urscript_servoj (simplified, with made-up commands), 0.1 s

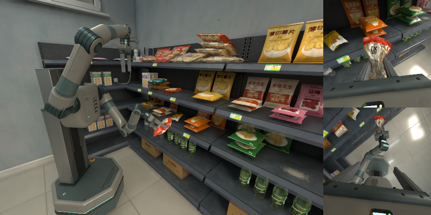R joints 146 6 -90 78 144 -105 79, 397 57 1200, 0 0 -100, 0 -100 0, 128. L joints 33 -8 -32 115 -29 -107 40, 678 71 759, 77 22 -60, 35 -93 11, 41. Torso joints 480. Camera 728 -966 1249, -7 95 -30, 100 7 1
right: servoj([2.5397, 0.1066, -1.5773, 1.3609, 2.5137, -1.8271, 1.3803])
right: rq_move(0)
left: servoj([0.5726, -0.1326, -0.5570, 2.0101, -0.5034, -1.8609, 0.6922])
left: rq_move(174)
set_torso([0.480])

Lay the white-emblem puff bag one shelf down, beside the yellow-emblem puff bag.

left: servoj([0.7107, -0.1745, -0.5383, 1.9552, -0.4505, -1.8636, 0.6293])
left: rq_move(177)
